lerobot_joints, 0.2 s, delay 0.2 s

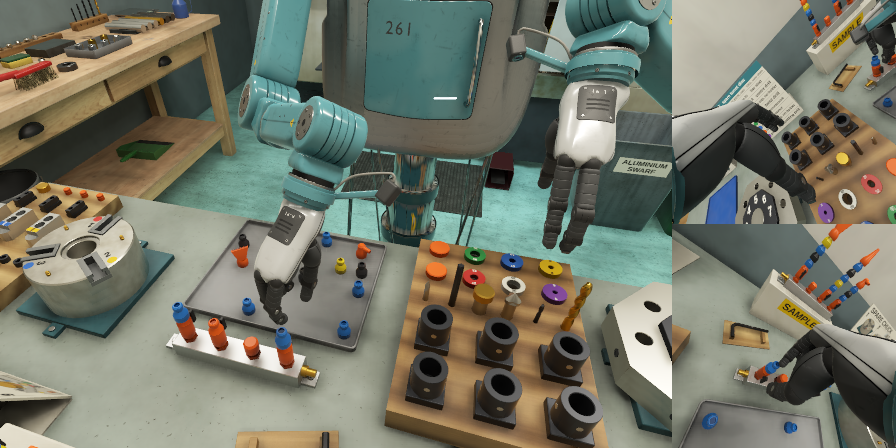R joints 39 5 -41 86 -5 -92 59, 543 -92 127, 1 0 -100, 93 -37 0, 17, tips 15 23 124, 15 69 125, 7 43 69. L joints 39 40 -37 134 31 -105 53, 417 193 248, 0 0 -100, -100 0 0, 96, tips 15 12 123, 21 -106 124, 4 -106 125. Torso joints 431. Base. Camera 844 64 533, -74 -23 -63, -28 96 -2
{"right_j1.pos": 39.2, "right_j2.pos": 4.6, "right_j3.pos": -41.4, "right_j4.pos": 85.8, "right_j5.pos": -5.3, "right_j6.pos": -91.8, "right_j7.pos": 58.9, "right_grip.pos": 18, "right_thumb_x.pos": 14.7, "right_thumb_y.pos": 23.3, "right_thumb_z.pos": 124.0, "right_index_x.pos": 15.0, "right_index_y.pos": 68.6, "right_index_z.pos": 125.0, "right_middle_x.pos": 6.7, "right_middle_y.pos": 42.8, "right_middle_z.pos": 68.9, "left_j1.pos": 39.1, "left_j2.pos": 39.6, "left_j3.pos": -36.6, "left_j4.pos": 134.2, "left_j5.pos": 31.5, "left_j6.pos": -105.0, "left_j7.pos": 53.2, "left_grip.pos": 100, "left_thumb_x.pos": 15.2, "left_thumb_y.pos": 12.0, "left_thumb_z.pos": 123.1, "left_index_x.pos": 21.2, "left_index_y.pos": -105.7, "left_index_z.pos": 124.2, "left_middle_x.pos": 4.1, "left_middle_y.pos": -106.2, "left_middle_z.pos": 125.3, "t1.pos": 430.5, "forward.pos": 0.0, "left.pos": 0.0, "turn_left.pos": 0.0}

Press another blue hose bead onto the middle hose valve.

{"right_j1.pos": 27.9, "right_j2.pos": 6.4, "right_j3.pos": -49.0, "right_j4.pos": 101.8, "right_j5.pos": -10.8, "right_j6.pos": -98.1, "right_j7.pos": 62.9, "right_grip.pos": 18, "right_thumb_x.pos": 15.1, "right_thumb_y.pos": 23.5, "right_thumb_z.pos": 124.5, "right_index_x.pos": 14.9, "right_index_y.pos": 69.3, "right_index_z.pos": 125.0, "right_middle_x.pos": 6.7, "right_middle_y.pos": 43.0, "right_middle_z.pos": 72.2, "left_j1.pos": 39.1, "left_j2.pos": 39.5, "left_j3.pos": -36.6, "left_j4.pos": 134.2, "left_j5.pos": 31.4, "left_j6.pos": -105.0, "left_j7.pos": 53.2, "left_grip.pos": 100, "left_thumb_x.pos": 15.2, "left_thumb_y.pos": 12.0, "left_thumb_z.pos": 123.1, "left_index_x.pos": 21.2, "left_index_y.pos": -105.7, "left_index_z.pos": 124.2, "left_middle_x.pos": 4.1, "left_middle_y.pos": -106.2, "left_middle_z.pos": 125.3, "t1.pos": 430.3, "forward.pos": 0.0, "left.pos": 0.0, "turn_left.pos": 0.0}
